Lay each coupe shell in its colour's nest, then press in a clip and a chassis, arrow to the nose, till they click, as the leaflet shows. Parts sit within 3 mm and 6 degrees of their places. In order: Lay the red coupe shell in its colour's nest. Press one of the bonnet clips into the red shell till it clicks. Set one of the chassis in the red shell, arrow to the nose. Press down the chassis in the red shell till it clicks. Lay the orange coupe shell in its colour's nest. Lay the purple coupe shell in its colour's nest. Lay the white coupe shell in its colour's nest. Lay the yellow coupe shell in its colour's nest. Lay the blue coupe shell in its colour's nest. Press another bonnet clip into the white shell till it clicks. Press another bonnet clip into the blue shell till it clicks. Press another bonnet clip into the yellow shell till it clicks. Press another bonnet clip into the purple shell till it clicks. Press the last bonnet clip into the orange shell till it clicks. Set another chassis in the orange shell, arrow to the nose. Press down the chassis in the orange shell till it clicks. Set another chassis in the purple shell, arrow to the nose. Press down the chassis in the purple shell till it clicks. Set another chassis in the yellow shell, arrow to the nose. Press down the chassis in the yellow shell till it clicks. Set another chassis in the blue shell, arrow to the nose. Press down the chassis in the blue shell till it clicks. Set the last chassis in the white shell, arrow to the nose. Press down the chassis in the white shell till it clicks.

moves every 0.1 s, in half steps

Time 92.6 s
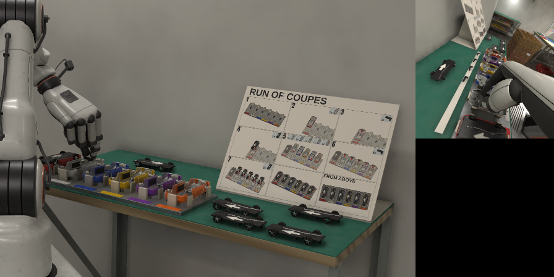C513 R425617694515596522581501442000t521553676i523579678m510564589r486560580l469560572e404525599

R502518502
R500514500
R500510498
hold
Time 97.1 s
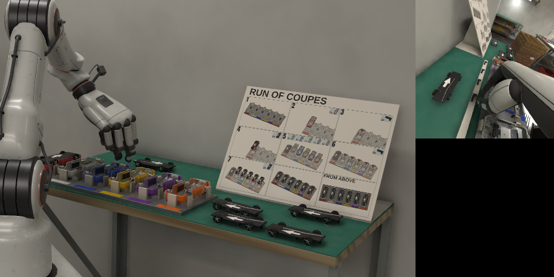C513 R447619699515596521582499443003t521549676i523583678m509562605r486557594l470555585e411526602

R520518525
R520524525500502502500
R513522517
R506516506
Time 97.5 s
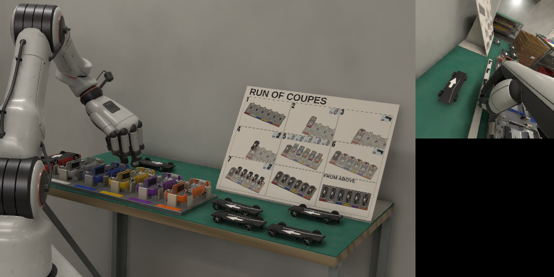C513 R451625704515597521582500442003t521549676i523583678m509562605r486557594l470555585e413530607

R502510500
R500504498
hold
hold
hold
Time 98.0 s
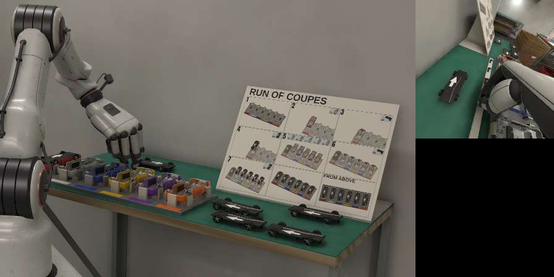C513 R451626704515597521582500442003t521549676i523583678m509562605r486557594l470555585e413530608

Rt500505500i500496500
hold
Rt500505500i500496500
Rt500504500i500496500
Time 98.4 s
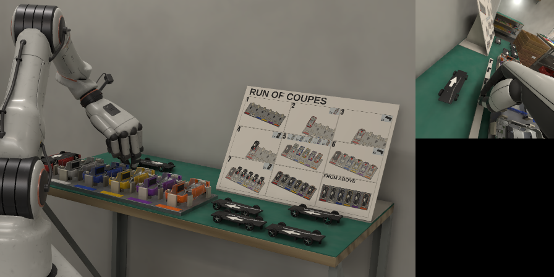C513 R451626704515597521582500442000t521553677i523580678m509562605r486557594l470555585e413530608

Rt500501500i500499500
Rt501504498i501495498m500500498r500500498l500501498
Rt501508497i502492497m500499495r500500496l501500496
Rr500500496l501501496
